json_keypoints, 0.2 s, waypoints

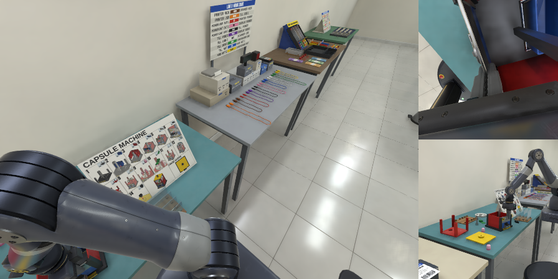R 390 300 855, 0 0 -100, 98 -21 0, 3. Base. Camera -5 93 1560, 47 -54 -70, -75 -66 0
{"arm": {"points": [390.3, 300.4, 975.1, 378.5, 302.3, 855.1, 401.4, 297.3, 855.1]}, "base": [0.0, 0.0, 0.000]}

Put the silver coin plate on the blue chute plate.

{"arm": {"points": [388.9, 299.7, 975.0, 372.9, 303.6, 854.8, 407.4, 296.0, 855.2]}, "base": [-0.1, -0.6, 0.000]}
